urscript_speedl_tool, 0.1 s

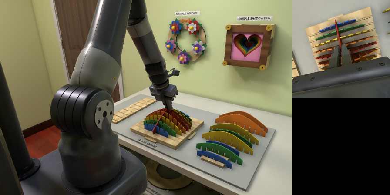R 80 407 863, 25 93 28, 77 -1 -64, 6. Base. Camera 518, -2 38 92, 100 5 0

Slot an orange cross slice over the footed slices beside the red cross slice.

speedl(in_tool([0.040, 0.005, -0.094, 0.00, 0.00, 0.00]), a=5)
rq_move(236)
set_base([0.000, 0.000, 0.00])
